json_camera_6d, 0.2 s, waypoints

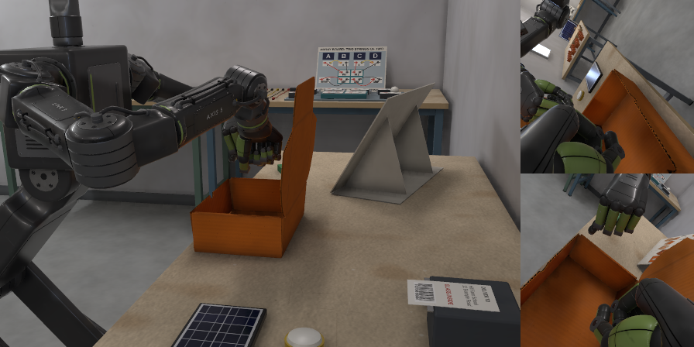R -12 10 1119, 2 97 26, 24 -26 94, 0, tips 35 65 102, 21 42 64, 5 40 64, -10 38 58, -22 37 54. L -39 -27 1305, 30 95 4, 26 -12 96, 0, tips 35 -65 102, 20 -42 63, 6 -41 64, -10 -38 59, -22 -38 54. Base. Camera 434, -2 -97 -25
{"right": {"position": [-0.012, 0.010, 1.119], "rotation": [-0.971, -0.039, 0.238, 0.240, -0.256, 0.937], "gripper": 0.000, "thumb": [0.035, 0.065, 0.102], "index": [0.021, 0.042, 0.064], "middle": [0.005, 0.040, 0.064], "ring": [-0.010, 0.038, 0.058], "little": [-0.022, 0.037, 0.054]}, "left": {"position": [-0.039, -0.027, 1.305], "rotation": [-0.918, 0.273, 0.287, 0.263, -0.124, 0.957], "gripper": 0.000, "thumb": [0.035, -0.065, 0.102], "index": [0.020, -0.042, 0.063], "middle": [0.006, -0.041, 0.064], "ring": [-0.010, -0.038, 0.059], "little": [-0.022, -0.038, 0.054]}, "base": [0.000, 0.000, 0.000]}

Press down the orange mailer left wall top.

{"right": {"position": [0.003, 0.003, 1.169], "rotation": [-0.973, -0.036, 0.228, 0.230, -0.253, 0.940], "gripper": 0.000, "thumb": [0.034, 0.066, 0.102], "index": [0.020, 0.041, 0.064], "middle": [0.005, 0.041, 0.064], "ring": [-0.010, 0.038, 0.058], "little": [-0.022, 0.037, 0.054]}, "left": {"position": [-0.031, -0.012, 1.341], "rotation": [-0.919, 0.270, 0.288, 0.262, -0.127, 0.957], "gripper": 0.000, "thumb": [0.034, -0.065, 0.102], "index": [0.020, -0.042, 0.064], "middle": [0.006, -0.040, 0.064], "ring": [-0.010, -0.038, 0.058], "little": [-0.022, -0.037, 0.055]}, "base": [0.000, 0.000, 0.000]}
